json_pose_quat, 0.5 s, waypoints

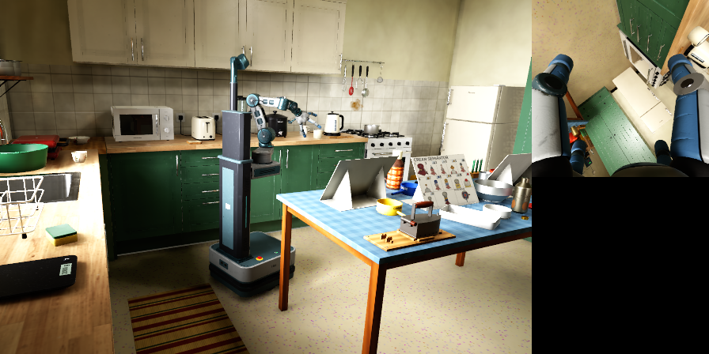R 543 -3 343, 82 0 -58, 58 0 82, 160, tips 0 -93 158, 93 0 157, 0 93 157, -93 0 157. Base. Camera -1588 -1876 633, 65 72 -24, 75 -66 3
{"arm": {"position": [0.543, -0.003, 0.343], "rotation": [0.325, 0.629, 0.627, 0.324], "gripper": 0.160, "thumb": [0.000, -0.093, 0.158], "index": [0.093, 0.000, 0.157], "middle": [0.000, 0.093, 0.157], "ring": [-0.093, 0.000, 0.157]}, "base": [0.000, 0.000, 0.000]}

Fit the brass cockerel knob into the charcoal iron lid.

{"arm": {"position": [0.540, -0.002, 0.346], "rotation": [0.326, 0.629, 0.627, 0.325], "index": [0.094, 0.000, 0.157], "ring": [-0.094, 0.000, 0.157]}, "base": [0.063, -0.004, -0.134]}
